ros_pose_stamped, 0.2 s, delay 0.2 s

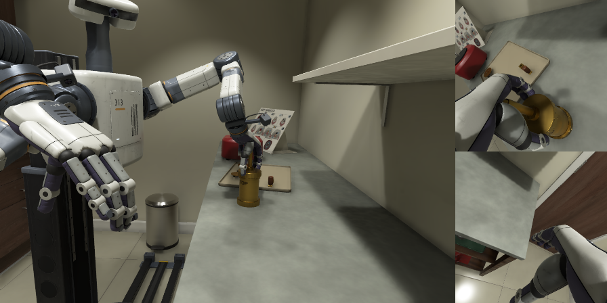R 343 -469 1000, 0 0 -100, 100 0 0, 96, tips 15 -12 123, 21 106 124, 4 106 125, -13 107 122, -28 104 102. L 483 130 917, 0 0 -100, -36 -93 0, 70, tips 16 -3 124, 24 -88 125, 6 -88 125, -10 -40 66, -21 -39 59. Base. Camera 582 -774 1147, -19 96 -19, 98 20 3
right_pose: {position: {x: 0.3428, y: -0.4689, z: 1.0005}, orientation: {x: 0.707, y: 0.707, z: 0.000, w: 0.000}}
right_gripper: {position: 0.0960}
right_thumb: {thumb_x: 0.0149, thumb_y: -0.0120, thumb_z: 0.1231}
right_index: {index_x: 0.0211, index_y: 0.1057, index_z: 0.1242}
right_middle: {middle_x: 0.0039, middle_y: 0.1063, middle_z: 0.1253}
right_ring: {ring_x: -0.0126, ring_y: 0.1067, ring_z: 0.1216}
right_little: {little_x: -0.0281, little_y: 0.1044, little_z: 0.1022}
left_pose: {position: {x: 0.4827, y: 0.1297, z: 0.9170}, orientation: {x: -0.983, y: 0.185, z: 0.000, w: 0.001}}
left_gripper: {position: 0.0699}
left_thumb: {thumb_x: 0.0157, thumb_y: -0.0030, thumb_z: 0.1244}
left_index: {index_x: 0.0240, index_y: -0.0876, index_z: 0.1252}
left_middle: {middle_x: 0.0062, middle_y: -0.0883, middle_z: 0.1252}
left_ring: {ring_x: -0.0100, ring_y: -0.0401, ring_z: 0.0661}
left_little: {little_x: -0.0211, little_y: -0.0392, little_z: 0.0593}
base: {forward: 0.0000, left: 0.0000, turn_left: 0.000}

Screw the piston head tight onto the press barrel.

right_pose: {position: {x: 0.3429, y: -0.4693, z: 1.0001}, orientation: {x: 0.707, y: 0.707, z: 0.000, w: 0.000}}
left_pose: {position: {x: 0.4830, y: 0.1292, z: 0.9151}, orientation: {x: -0.983, y: 0.184, z: 0.000, w: 0.001}}
left_gripper: {position: 0.0520}
left_thumb: {thumb_x: 0.0164, thumb_y: -0.0345, thumb_z: 0.1214}
left_index: {index_x: 0.0229, index_y: -0.0727, index_z: 0.1242}
left_middle: {middle_x: 0.0061, middle_y: -0.0724, middle_z: 0.1225}
left_ring: {ring_x: -0.0100, ring_y: -0.0401, ring_z: 0.0631}
left_little: {little_x: -0.0211, little_y: -0.0392, little_z: 0.0563}
